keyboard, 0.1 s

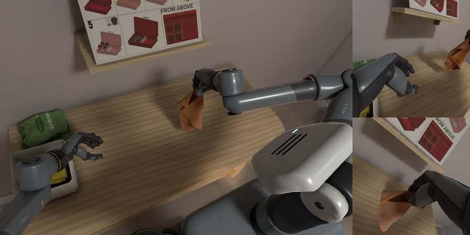R 150 657 602, -5 99 13, -30 -14 95, 0, tips 19 45 121, 25 59 125, 6 56 124, -13 50 121. L -196 743 379, 68 71 18, 25 0 -97, 35, tips 16 -21 124, 26 -73 125, 6 -73 125, -15 -73 121. Base. Camera 1757, 8 81 58, 100 -10 0

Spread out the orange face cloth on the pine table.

R> a13 r2 s9 L> x1
